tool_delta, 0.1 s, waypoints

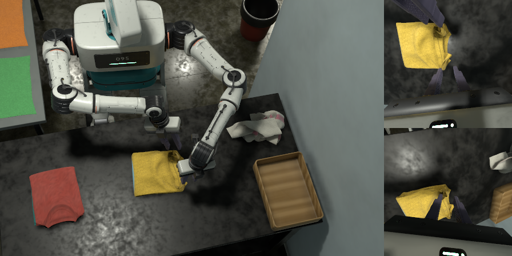R 61 1782 764, 31 94 -17, 94 -33 -12, 36. L 122 1787 631, -11 99 -1, 95 11 30, 36. Base. Camera 1882, 7 90 43, 100 -7 0

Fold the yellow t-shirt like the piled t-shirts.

R494487490496504529505 L500500500500500501500 B500500500
